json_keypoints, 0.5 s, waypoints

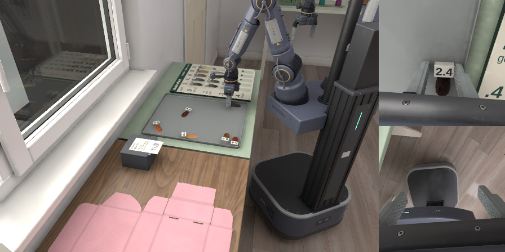R 361 -109 241, 0 0 -100, 0 -100 0, 110. L 187 416 20, 0 0 -100, 84 -55 0, 38. Base. Camera -992 1068 815, 77 -29 -58, -35 -94 0
{"right": {"points": [361.1, -108.5, 360.9, 360.8, -43.6, 240.9, 360.8, -173.6, 240.9]}, "left": {"points": [187.6, 416.7, 140.2, 211.5, 400.4, 20.1, 162.8, 432.5, 20.2]}, "base": [0.0, 0.0, 0.000]}

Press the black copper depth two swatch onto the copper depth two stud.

{"right": {"points": [361.2, -109.0, 360.8, 361.0, -43.9, 240.8, 361.0, -173.9, 240.7]}, "left": {"points": [187.6, 416.7, 140.2, 205.0, 404.8, 20.2, 169.6, 428.1, 20.3]}, "base": [0.2, -0.2, -0.001]}
